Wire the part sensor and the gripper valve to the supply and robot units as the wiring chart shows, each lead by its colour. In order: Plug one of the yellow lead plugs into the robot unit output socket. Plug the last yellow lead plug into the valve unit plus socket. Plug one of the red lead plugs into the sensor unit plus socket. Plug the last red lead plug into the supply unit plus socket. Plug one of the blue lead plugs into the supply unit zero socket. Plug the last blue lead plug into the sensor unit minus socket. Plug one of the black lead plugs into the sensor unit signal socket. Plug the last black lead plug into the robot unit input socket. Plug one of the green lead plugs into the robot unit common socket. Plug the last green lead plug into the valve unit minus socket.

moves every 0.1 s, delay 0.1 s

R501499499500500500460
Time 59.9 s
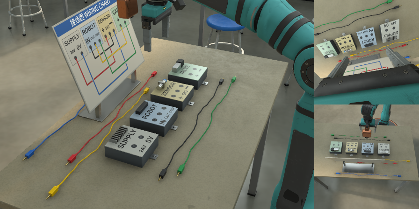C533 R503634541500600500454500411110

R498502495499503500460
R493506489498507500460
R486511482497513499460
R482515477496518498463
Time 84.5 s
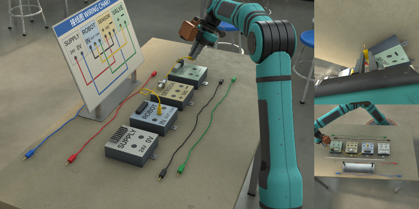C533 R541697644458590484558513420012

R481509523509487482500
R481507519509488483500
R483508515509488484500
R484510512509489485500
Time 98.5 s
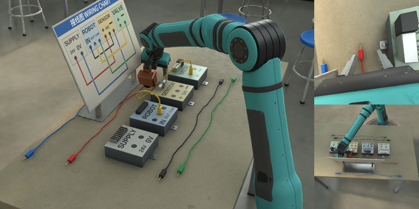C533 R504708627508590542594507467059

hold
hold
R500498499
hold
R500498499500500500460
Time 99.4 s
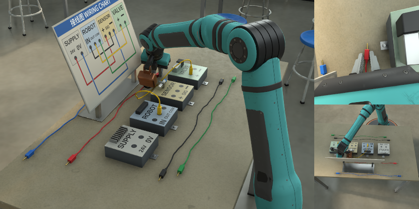C533 R504709627508590542594507467012

hold
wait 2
R500489497500501501500
R499479496499502502500
R499467494497504505500
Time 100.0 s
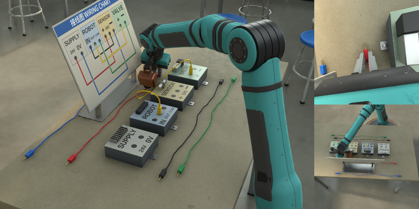C533 R505708627508590542594507467012

R499461493495507509500
R499459492493510513500
R499460491492511515500
R500462489492512516500
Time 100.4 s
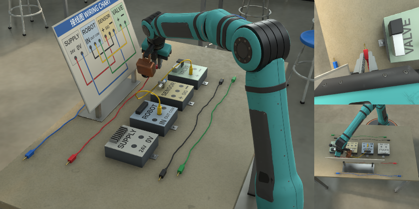C533 R504694625501593536589516458012

R502462487492513517500
R503462484491513517500
R505463482491512517500
R506465479491512517500
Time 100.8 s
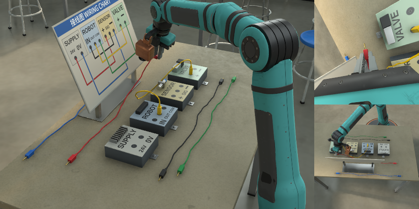C533 R504683621488595528579526444012

R508466475491512517500
R509470472491513517500
R511474470491513517500
R512478467491513517500
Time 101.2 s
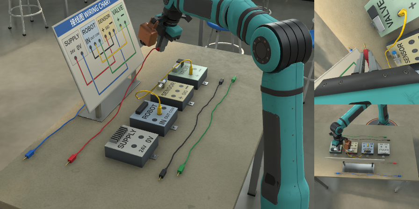C533 R507672613472594521563534430012

R513482466491513517500
R513484465491512517500
R513485466491512516500
R514485465491512516500
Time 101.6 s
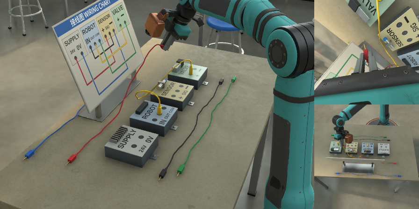C533 R511665602456588516543537418012

R514485465491513516500
R514488465492513517500
R513492466492513517500
R514497466491513517500
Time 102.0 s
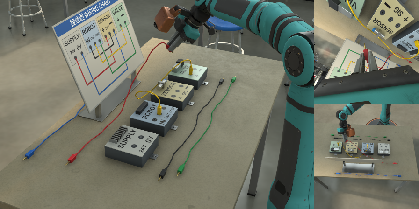C533 R515661590442580515522534409012

R513501467491512516500
R513506469491512516500
R512510471491512516500
R511514475491513517500
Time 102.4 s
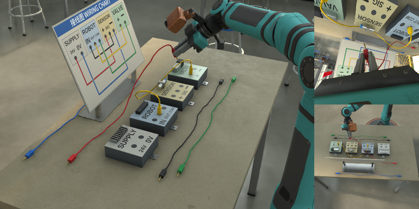C533 R520662578428567518499525403012

R509517478492513517500
R506521481492513516500
R503524485492513516500
R500526488492512515500
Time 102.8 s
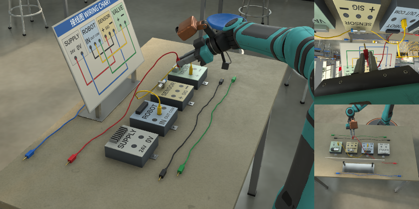C533 R523667571420555523482514403012

R499528492493510513500
R498527495495507509500
R497524498497504505500
R497515499
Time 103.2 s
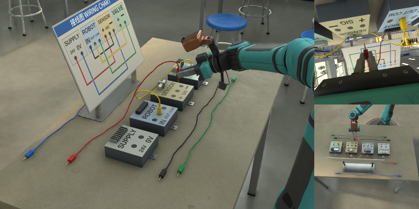C533 R522678568415543530468501405012

hold
hold
R501498498500500501500
hold
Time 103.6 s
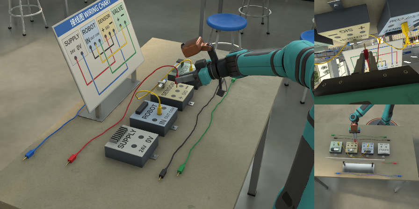C533 R522681568415542530467500406012

hold
R497504500
R494510501
R492515502
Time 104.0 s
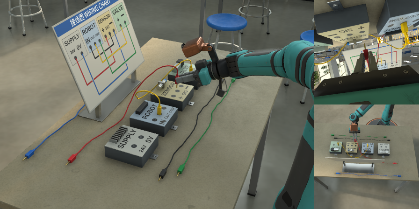C533 R521682568414542530467500406012

R493515501
R496514500
R499512500
R500510500
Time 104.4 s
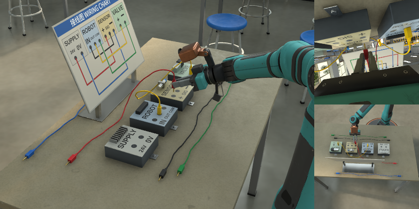C533 R519687569414542530467500406012

R500508499
R500507499
R501506499
R501504499
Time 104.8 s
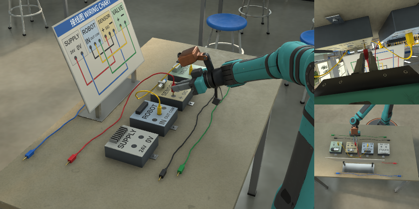C533 R519691569414542530467500406012

hold
hold
hold
R500504499
R500509499
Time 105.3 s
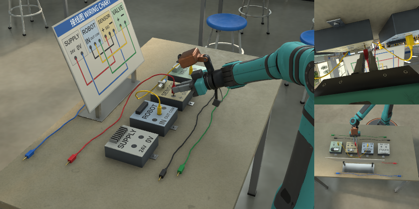C533 R519692569414542530467500406012

R500512499
R500512499
R500509499
hold
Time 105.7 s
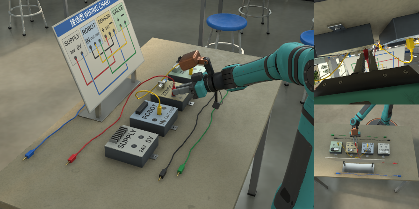C533 R519694569414541530467500406012

R500501499
R500499499
R500498499
hold
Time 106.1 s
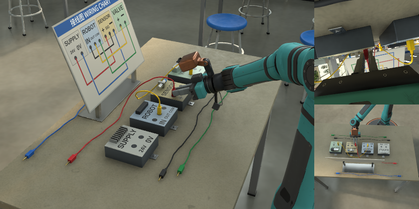C533 R519695569414541530467500406012

hold
R500498499500500500510
hold
hold
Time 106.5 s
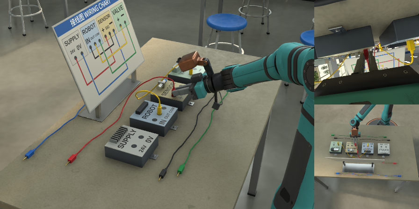C533 R519695569414542530467500406016

hold
R502498499
R508492497
R515485494499501500500
R521475492496504499500
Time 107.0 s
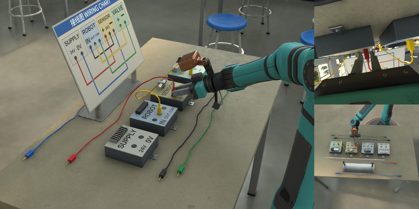C533 R520694569414542530467500406022

R522468491491507497500
R518465492487511496500
R512465492484513495503
R502468491483515494500
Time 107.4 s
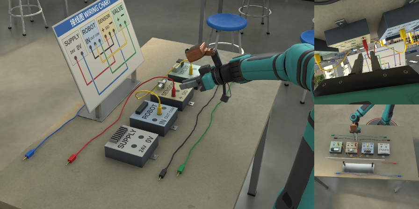C533 R527683566419548533458490410022

R494470489483515494500
R487471487483515494500
R483473485483514494500
R479475482483514495500
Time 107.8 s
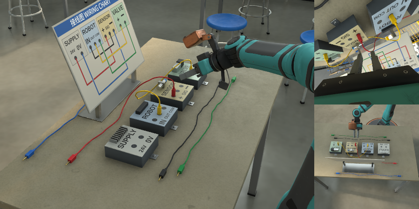C533 R525673562429561534442476422025

R475478479484514495500
R471481476484514495500
R466484473483514495500
R462489470483514494500
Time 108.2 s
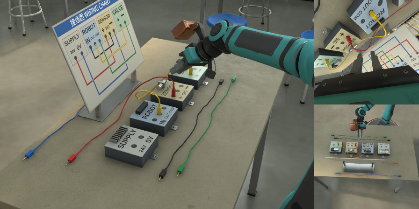C533 R515666555439572532428466439025

R458493467482515494500
R455497464482515494500
R453499462482515495500
R452500462482515495500
